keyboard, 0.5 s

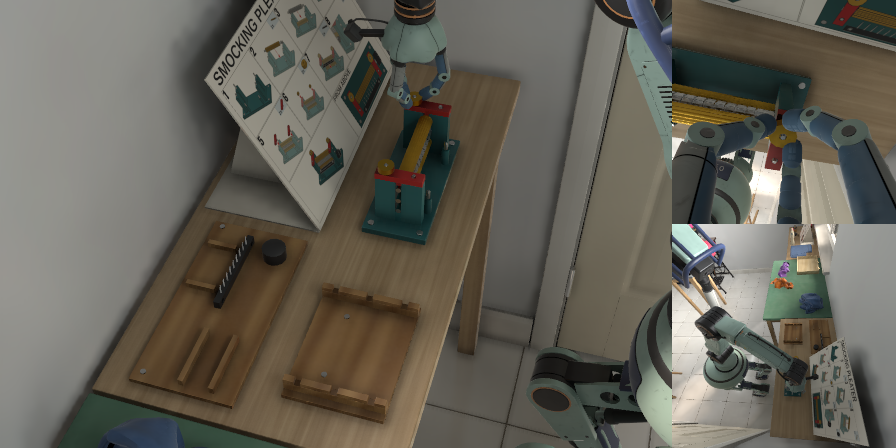R 82 940 1139, 0 100 0, 58 0 81, 16, tips 0 -16 145, 14 -1 144, -10 15 146. Base. Camera 1051, -3 73 68, 100 4 0

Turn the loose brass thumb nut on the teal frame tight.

> e13 z3 thumb 0 1 -1 index 0 5 2 middle -2 -4 -1
